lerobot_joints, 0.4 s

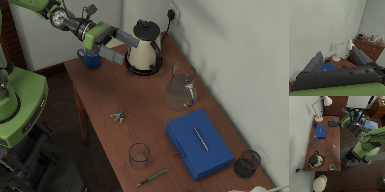R joints -89 17 -36 130 61 -15 -145, 429 168 559, 99 -13 -7, -10 -96 27, 94. Torso joints 303. Camera 658 -543 1409, -13 56 -82, 94 32 7
{"j1.pos": -88.8, "j2.pos": 16.7, "j3.pos": -36.2, "j4.pos": 129.9, "j5.pos": 61.5, "j6.pos": -15.0, "j7.pos": -144.6, "grip.pos": 100, "t1.pos": 302.7}

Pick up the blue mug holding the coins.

{"j1.pos": -89.6, "j2.pos": 19.7, "j3.pos": -34.4, "j4.pos": 128.8, "j5.pos": 61.3, "j6.pos": -15.3, "j7.pos": -143.2, "grip.pos": 100, "t1.pos": 302.7}
